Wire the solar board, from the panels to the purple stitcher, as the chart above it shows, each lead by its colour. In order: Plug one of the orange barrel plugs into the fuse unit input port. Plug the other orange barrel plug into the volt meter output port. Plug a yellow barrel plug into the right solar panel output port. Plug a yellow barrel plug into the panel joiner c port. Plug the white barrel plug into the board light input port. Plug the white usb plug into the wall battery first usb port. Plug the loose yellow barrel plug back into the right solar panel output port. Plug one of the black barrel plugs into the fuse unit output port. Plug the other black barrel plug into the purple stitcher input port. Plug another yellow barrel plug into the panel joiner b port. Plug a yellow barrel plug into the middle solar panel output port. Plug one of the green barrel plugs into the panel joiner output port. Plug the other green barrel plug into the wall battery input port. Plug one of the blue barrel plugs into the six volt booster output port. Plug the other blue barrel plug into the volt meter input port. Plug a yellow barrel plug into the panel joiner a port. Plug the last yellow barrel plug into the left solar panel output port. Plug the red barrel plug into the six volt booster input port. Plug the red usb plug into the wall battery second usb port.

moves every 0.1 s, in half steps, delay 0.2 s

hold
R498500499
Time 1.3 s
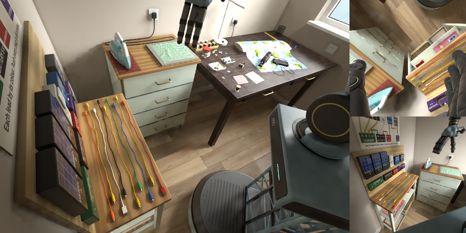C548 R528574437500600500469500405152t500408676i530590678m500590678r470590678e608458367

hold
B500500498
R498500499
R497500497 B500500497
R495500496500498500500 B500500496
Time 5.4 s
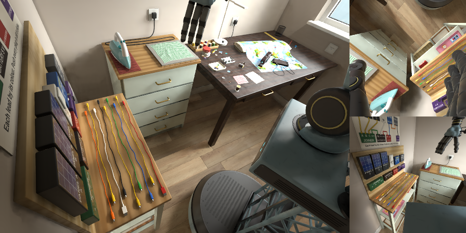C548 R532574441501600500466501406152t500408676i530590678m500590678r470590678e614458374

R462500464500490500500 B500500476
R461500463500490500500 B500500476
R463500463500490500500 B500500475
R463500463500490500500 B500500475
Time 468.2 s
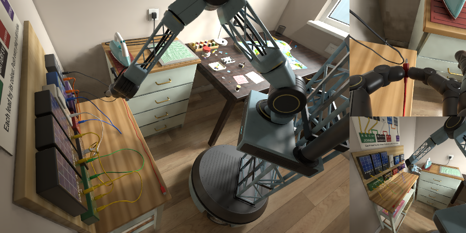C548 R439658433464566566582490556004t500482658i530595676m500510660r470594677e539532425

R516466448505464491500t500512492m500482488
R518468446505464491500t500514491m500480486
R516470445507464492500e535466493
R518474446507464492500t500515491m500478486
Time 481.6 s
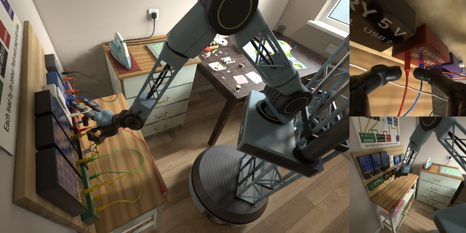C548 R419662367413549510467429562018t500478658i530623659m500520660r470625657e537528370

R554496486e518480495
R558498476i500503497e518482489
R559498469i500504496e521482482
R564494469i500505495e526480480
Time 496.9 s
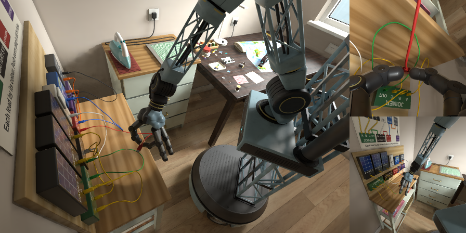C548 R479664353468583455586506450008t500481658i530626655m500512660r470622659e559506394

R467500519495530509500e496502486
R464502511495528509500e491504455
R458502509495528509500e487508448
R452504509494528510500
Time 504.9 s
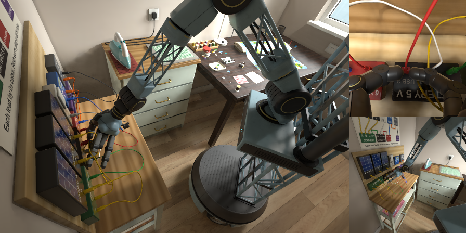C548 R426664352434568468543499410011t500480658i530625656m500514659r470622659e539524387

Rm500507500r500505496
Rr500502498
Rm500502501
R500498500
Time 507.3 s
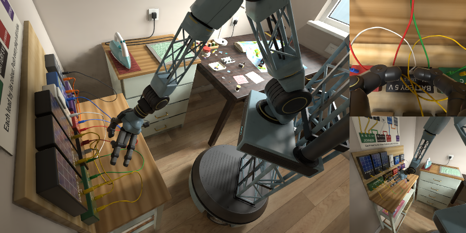C548 R449662353434568468543499410021t500477658i530625657m500521660r470623659e550513382

R552468511t500488502m500511500
R562462509t500488505m500512505
R566460507t500488510m500511510
R570458505t500489513m500508512
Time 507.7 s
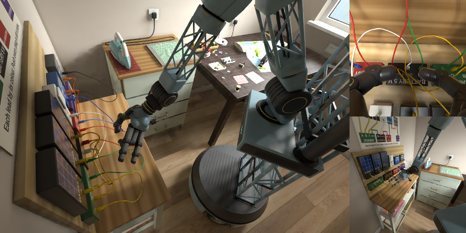C548 R457656355434567468543499410041t500467659i530625657m500531660r470623659e556508383

R571456504t500489513m500507511
R572454502t500490508m500511508
R568458501t500490504m500513505
R554468502t500490501m500513502
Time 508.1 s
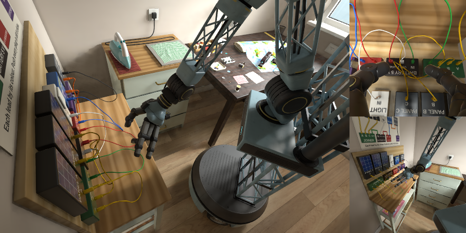C548 R475646356434567468543499410072t500451675i530625657m500546676r470623659e575497384

R534480500
R516492500t500496499
Rt500498500
hold
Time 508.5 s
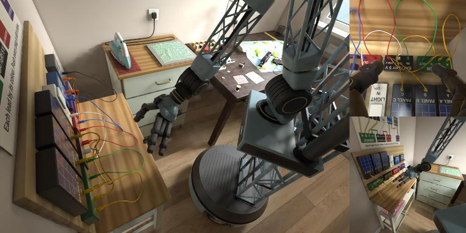C548 R483641356434568468543499410094t500441676i530625657m500558678r470623659e585492384

R498500499
Rt500499500
hold
hold
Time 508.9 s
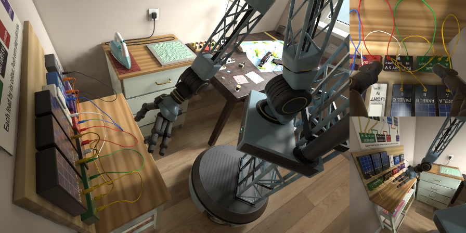C548 R483641356434568468543499410095t500440676i530625657m500558678r470623659e585492385

hold
hold
hold
hold
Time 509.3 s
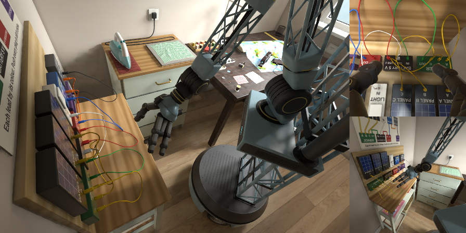C548 R483641356434568468543499410096t500439676i530625657m500558678r470623659e584492384

hold
hold
hold
hold
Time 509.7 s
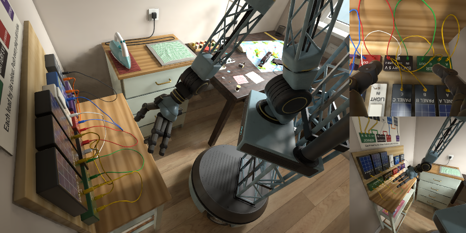C548 R483641356434568468543499410096t500439676i530625657m500558678r470623659e584492384

done
